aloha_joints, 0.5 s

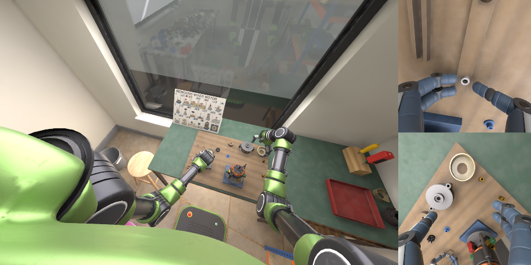R joints 7 18 85 30 -79 129, 620 -238 164, -3 -3 -100, -71 -71 4, 101, tips 0 -60 146, 12 58 147, -12 59 146. L joints -24 -3 87 -19 -48 -137, 478 57 21, 0 -13 -99, 99 13 -2, 24, tips 0 21 130, 12 -20 131, -12 -20 131. Torso joints 802. Base. Camera 103 20 947, 54 17 -82, 29 -96 0
[-0.418, -0.047, 1.513, -0.340, -0.844, -2.397, 0.19, 0.000, 0.021, 0.130, 0.012, -0.020, 0.131, -0.012, -0.020, 0.131, 0.122, 0.322, 1.478, 0.515, -1.378, 2.244, 0.80, 0.000, -0.060, 0.146, 0.012, 0.058, 0.147, -0.012, 0.059, 0.146, 0.802, 0.000, 0.000, 0.000]

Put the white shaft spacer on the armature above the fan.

[-0.417, -0.047, 1.513, -0.340, -0.844, -2.397, 0.07, 0.000, 0.013, 0.130, 0.012, -0.012, 0.131, -0.012, -0.012, 0.131, 0.122, 0.322, 1.478, 0.515, -1.378, 2.244, 0.80, 0.000, -0.060, 0.146, 0.012, 0.059, 0.147, -0.012, 0.059, 0.147, 0.802, 0.000, 0.000, 0.000]
